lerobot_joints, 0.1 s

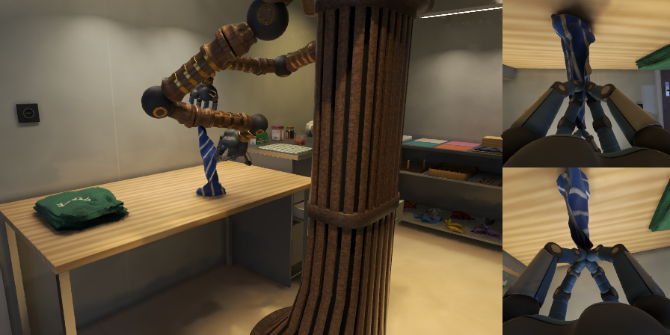R joints 21 77 -90 105 60 -91 51, 683 46 1165, 30 0 -95, 81 53 26, 1, tips 0 -13 173, 11 1 172, 0 8 171, -8 -2 171. L joints 37 60 -134 128 -13 -101 64, 534 59 1011, 82 3 -57, -43 69 -58, 0, tips 0 7 181, 14 -5 181, 2 -11 182, -11 1 184. Torso joints 544. Base. Camera -670 1101 1319, 68 -70 -22, -72 -69 0
{"right_j1.pos": 21.2, "right_j2.pos": 77.4, "right_j3.pos": -90.1, "right_j4.pos": 104.7, "right_j5.pos": 60.0, "right_j6.pos": -90.8, "right_j7.pos": 50.8, "right_grip.pos": 1, "right_thumb_x.pos": 0.0, "right_thumb_y.pos": -12.9, "right_thumb_z.pos": 173.4, "right_index_x.pos": 11.3, "right_index_y.pos": 1.2, "right_index_z.pos": 172.1, "right_middle_x.pos": -0.1, "right_middle_y.pos": 7.9, "right_middle_z.pos": 170.5, "right_ring_x.pos": -8.4, "right_ring_y.pos": -2.4, "right_ring_z.pos": 170.7, "left_j1.pos": 37.1, "left_j2.pos": 59.6, "left_j3.pos": -133.5, "left_j4.pos": 128.1, "left_j5.pos": -12.7, "left_j6.pos": -100.9, "left_j7.pos": 63.9, "left_grip.pos": 0, "left_thumb_x.pos": 0.0, "left_thumb_y.pos": 7.5, "left_thumb_z.pos": 180.5, "left_index_x.pos": 13.7, "left_index_y.pos": -4.5, "left_index_z.pos": 181.0, "left_middle_x.pos": 2.4, "left_middle_y.pos": -11.1, "left_middle_z.pos": 182.4, "left_ring_x.pos": -10.8, "left_ring_y.pos": 1.1, "left_ring_z.pos": 184.0, "t1.pos": 543.7, "forward.pos": 0.0, "left.pos": 0.0, "turn_left.pos": 0.0}

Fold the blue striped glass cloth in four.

{"right_j1.pos": 21.0, "right_j2.pos": 78.0, "right_j3.pos": -90.4, "right_j4.pos": 103.3, "right_j5.pos": 61.4, "right_j6.pos": -89.8, "right_j7.pos": 44.8, "right_grip.pos": 0, "right_thumb_x.pos": 0.0, "right_thumb_y.pos": 7.1, "right_thumb_z.pos": 159.4, "right_index_x.pos": -17.4, "right_index_y.pos": 0.0, "right_index_z.pos": 149.6, "right_middle_x.pos": 0.3, "right_middle_y.pos": -18.0, "right_middle_z.pos": 150.2, "right_ring_x.pos": 17.4, "right_ring_y.pos": 0.4, "right_ring_z.pos": 150.2, "left_j1.pos": 37.4, "left_j2.pos": 59.6, "left_j3.pos": -131.7, "left_j4.pos": 130.4, "left_j5.pos": -10.0, "left_j6.pos": -102.0, "left_j7.pos": 62.2, "left_grip.pos": 0, "left_thumb_x.pos": 0.0, "left_thumb_y.pos": -28.6, "left_thumb_z.pos": 152.2, "left_index_x.pos": -37.7, "left_index_y.pos": 0.2, "left_index_z.pos": 137.6, "left_middle_x.pos": 0.0, "left_middle_y.pos": 41.5, "left_middle_z.pos": 136.9, "left_ring_x.pos": 48.2, "left_ring_y.pos": 0.4, "left_ring_z.pos": 137.4, "t1.pos": 543.7, "forward.pos": 0.1, "left.pos": 0.1, "turn_left.pos": 0.0}
